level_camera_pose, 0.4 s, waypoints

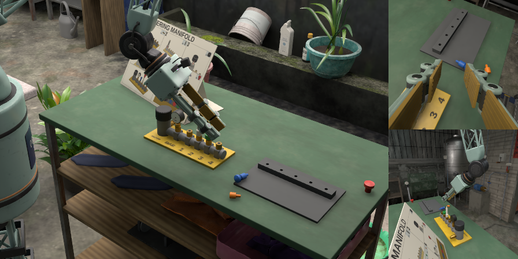R 63 826 1378, 67 69 -25, -33 -2 -94, 44. Base. Camera 976, 0 52 86, 100 -1 0
R516706595567569475467498406044 B500500500

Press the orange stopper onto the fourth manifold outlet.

R524724559557582492484501401044
